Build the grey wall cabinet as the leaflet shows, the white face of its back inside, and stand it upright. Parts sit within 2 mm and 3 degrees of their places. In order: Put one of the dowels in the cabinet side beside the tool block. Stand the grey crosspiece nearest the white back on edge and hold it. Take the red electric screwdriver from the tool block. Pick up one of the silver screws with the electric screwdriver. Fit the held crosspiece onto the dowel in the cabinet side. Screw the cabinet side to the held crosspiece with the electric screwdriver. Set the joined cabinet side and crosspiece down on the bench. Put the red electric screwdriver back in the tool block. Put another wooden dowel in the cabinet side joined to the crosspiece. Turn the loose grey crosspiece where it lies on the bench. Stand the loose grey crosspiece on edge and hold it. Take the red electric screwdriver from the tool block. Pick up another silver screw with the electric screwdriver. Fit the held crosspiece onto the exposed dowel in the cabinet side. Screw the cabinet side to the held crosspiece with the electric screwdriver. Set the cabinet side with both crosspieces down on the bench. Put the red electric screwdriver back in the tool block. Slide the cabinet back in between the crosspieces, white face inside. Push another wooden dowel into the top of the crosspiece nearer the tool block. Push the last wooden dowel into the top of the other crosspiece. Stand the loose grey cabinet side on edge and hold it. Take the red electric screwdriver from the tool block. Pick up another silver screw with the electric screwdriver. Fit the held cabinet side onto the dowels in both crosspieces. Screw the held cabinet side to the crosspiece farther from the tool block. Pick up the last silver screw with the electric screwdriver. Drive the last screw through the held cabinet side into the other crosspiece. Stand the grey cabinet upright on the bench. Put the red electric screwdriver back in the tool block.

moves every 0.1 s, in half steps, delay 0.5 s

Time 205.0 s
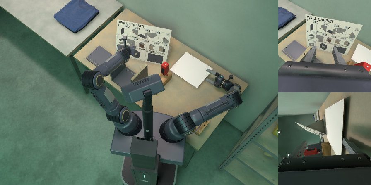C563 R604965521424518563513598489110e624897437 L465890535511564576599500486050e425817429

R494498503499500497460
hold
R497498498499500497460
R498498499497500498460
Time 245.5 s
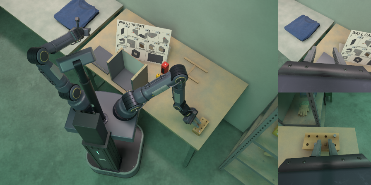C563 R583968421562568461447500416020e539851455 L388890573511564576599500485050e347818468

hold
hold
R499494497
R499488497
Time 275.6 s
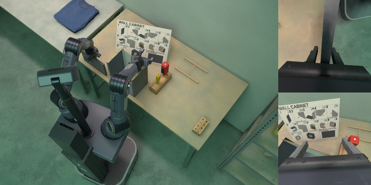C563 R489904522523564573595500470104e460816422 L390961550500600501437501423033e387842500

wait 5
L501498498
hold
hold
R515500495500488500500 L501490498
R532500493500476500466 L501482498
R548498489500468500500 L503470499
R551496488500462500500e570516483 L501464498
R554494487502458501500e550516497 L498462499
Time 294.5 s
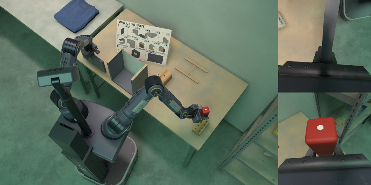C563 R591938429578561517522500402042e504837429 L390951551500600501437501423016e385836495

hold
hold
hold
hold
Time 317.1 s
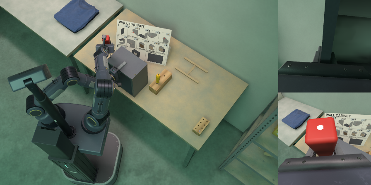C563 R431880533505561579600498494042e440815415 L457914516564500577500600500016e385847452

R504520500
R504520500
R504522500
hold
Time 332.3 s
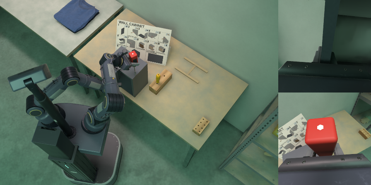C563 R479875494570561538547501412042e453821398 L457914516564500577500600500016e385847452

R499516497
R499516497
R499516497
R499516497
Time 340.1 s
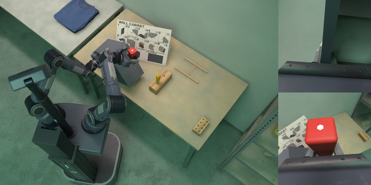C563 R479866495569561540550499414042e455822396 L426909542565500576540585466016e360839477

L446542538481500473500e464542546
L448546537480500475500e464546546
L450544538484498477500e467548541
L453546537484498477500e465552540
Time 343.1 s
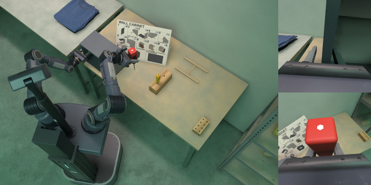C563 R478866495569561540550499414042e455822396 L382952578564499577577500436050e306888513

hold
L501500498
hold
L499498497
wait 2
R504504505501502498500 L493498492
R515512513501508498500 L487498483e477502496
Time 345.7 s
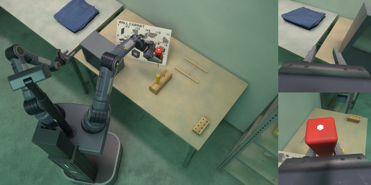C563 R521911520575562477471500404042e443840471 L347946567527548583596497471050e295852497

R497508498
L499500497
hold
hold
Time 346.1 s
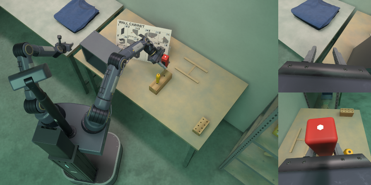C563 R530927517569562462451500413042e450856481 L343943583512563576599500485050e311844495

hold
hold
hold
R499494497
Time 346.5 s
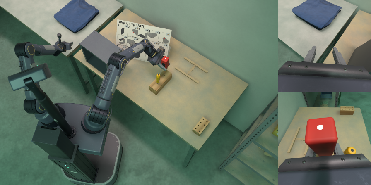C563 R530931517569561461451500413042e451857482 L342943584511564576599500486050e313844495

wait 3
R499504497
R499510497
R499518497501502503500
R499520497
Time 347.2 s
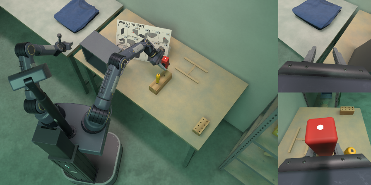C563 R530930517569562462451500413042e451857482 L342943584511564576599500486050e313844495

R499522497500500500500
R499522497
R499522497
R499518497
R497514498
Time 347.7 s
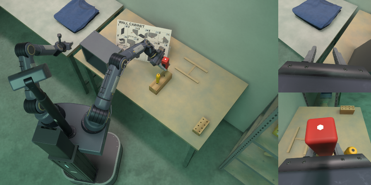C563 R530933517568562461451500413042e451859482 L342943584511564576599500486050e313844495

R497506498
R498500499
R498498499
hold
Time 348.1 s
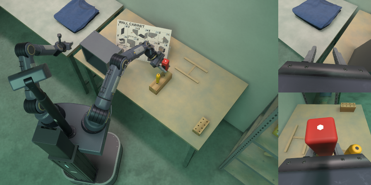C563 R531939517568562461451500413042e452862484 L342943584511564576599500486050e313844495

hold
R498500496
R498504496
R498512499
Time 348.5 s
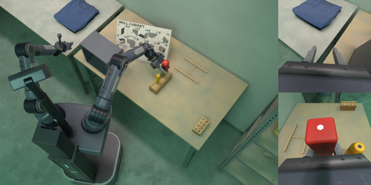C563 R530941517568562461451500413042e452863484 L342943584511564576599500486050e313844495

R498520499
R499526497
R499524497
R498518496
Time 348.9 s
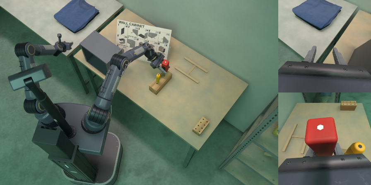C563 R530942517568562461451500413042e452864484 L342943584511564576599500486050e313844495

R498512496500500500528
hold
hold
hold
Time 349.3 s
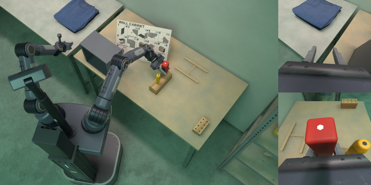C563 R531946517568562461451500413042e452867485 L342943584511564576599500486050e313844495

hold
hold
hold
hold
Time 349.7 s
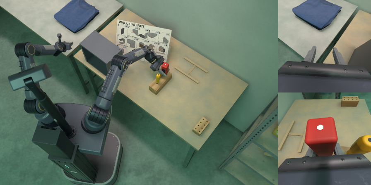C563 R531950516568562461451500413050e453869486 L342943584511564576599500486050e313844495

R492496502
R483492509
R468486516
R455480522
R447476527
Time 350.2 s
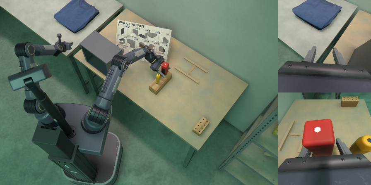C563 R530950516568562461451500413070e453869486 L342943584511564576599500486050e313844495

R447476527
R460482521
R475490511
R489494503
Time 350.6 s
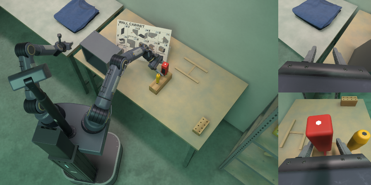C563 R526948519568562461451500413070e451868487 L342943584511564576599500486050e313844495

hold
hold
hold
hold
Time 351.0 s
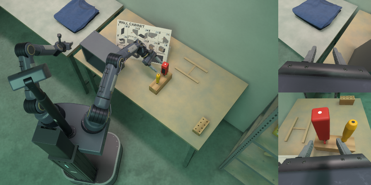C563 R516944525568562461451500413070e445866488 L342943584511564576599500486050e313844495

hold
R499500497
hold
hold
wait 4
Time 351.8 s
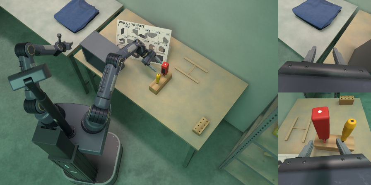C563 R515943525568562461451500413070e445866488 L342943584511564576599500486050e313844495

hold
hold
hold
hold
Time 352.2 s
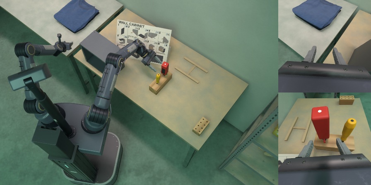C563 R515944525568562461451500413070e445866488 L342943584511564576599500486050e313844495

hold
hold
hold
hold
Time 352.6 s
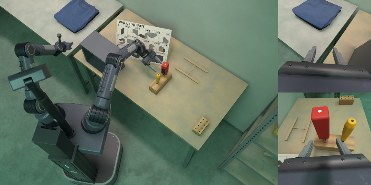C563 R515943525568562461451500413070e445866488 L342943584511564576599500486050e313844495

done
